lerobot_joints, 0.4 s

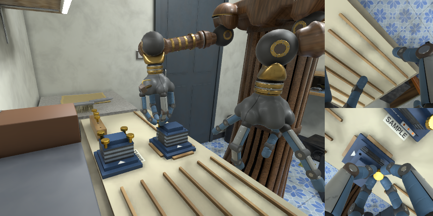R joints 16 79 -86 89 83 -91 165, 664 83 128, -7 7 -100, -4 -100 -6, 19, tips 0 -20 179, 19 0 178, -1 19 178, -20 -1 179. L joints 77 96 -105 124 86 -74 50, 531 409 115, 0 0 -100, -100 -6 0, 88, tips 0 54 179, 146 0 158, 0 -54 179, -146 0 157. Torso joints 362. Camera 951 688 391, -42 -85 -31, -90 44 2
{"right_j1.pos": 15.7, "right_j2.pos": 78.7, "right_j3.pos": -86.0, "right_j4.pos": 88.9, "right_j5.pos": 83.3, "right_j6.pos": -91.0, "right_j7.pos": 164.7, "right_grip.pos": 10, "right_thumb_x.pos": 0.0, "right_thumb_y.pos": -19.8, "right_thumb_z.pos": 179.4, "right_index_x.pos": 18.8, "right_index_y.pos": -0.4, "right_index_z.pos": 178.5, "right_middle_x.pos": -0.8, "right_middle_y.pos": 19.1, "right_middle_z.pos": 177.9, "right_ring_x.pos": -20.3, "right_ring_y.pos": -1.2, "right_ring_z.pos": 178.7, "left_j1.pos": 76.9, "left_j2.pos": 95.5, "left_j3.pos": -104.6, "left_j4.pos": 123.5, "left_j5.pos": 86.4, "left_j6.pos": -74.4, "left_j7.pos": 49.7, "left_grip.pos": 45, "left_thumb_x.pos": 0.0, "left_thumb_y.pos": 53.9, "left_thumb_z.pos": 178.6, "left_index_x.pos": 145.9, "left_index_y.pos": 0.1, "left_index_z.pos": 157.5, "left_middle_x.pos": 0.2, "left_middle_y.pos": -54.0, "left_middle_z.pos": 178.6, "left_ring_x.pos": -145.7, "left_ring_y.pos": 0.1, "left_ring_z.pos": 157.2, "t1.pos": 361.5}

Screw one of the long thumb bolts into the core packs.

{"right_j1.pos": 15.7, "right_j2.pos": 78.7, "right_j3.pos": -86.1, "right_j4.pos": 88.9, "right_j5.pos": 83.5, "right_j6.pos": -91.3, "right_j7.pos": 165.6, "right_grip.pos": 11, "right_thumb_x.pos": 0.0, "right_thumb_y.pos": -20.9, "right_thumb_z.pos": 179.4, "right_index_x.pos": 19.8, "right_index_y.pos": -0.4, "right_index_z.pos": 178.5, "right_middle_x.pos": -0.9, "right_middle_y.pos": 20.2, "right_middle_z.pos": 178.0, "right_ring_x.pos": -21.4, "right_ring_y.pos": -1.2, "right_ring_z.pos": 178.9, "left_j1.pos": 76.9, "left_j2.pos": 95.5, "left_j3.pos": -104.7, "left_j4.pos": 123.5, "left_j5.pos": 86.4, "left_j6.pos": -74.4, "left_j7.pos": 49.7, "left_grip.pos": 45, "left_thumb_x.pos": 0.0, "left_thumb_y.pos": 54.6, "left_thumb_z.pos": 178.6, "left_index_x.pos": 146.4, "left_index_y.pos": 0.1, "left_index_z.pos": 157.1, "left_middle_x.pos": 0.2, "left_middle_y.pos": -53.6, "left_middle_z.pos": 178.8, "left_ring_x.pos": -145.5, "left_ring_y.pos": 0.1, "left_ring_z.pos": 157.9, "t1.pos": 361.5}
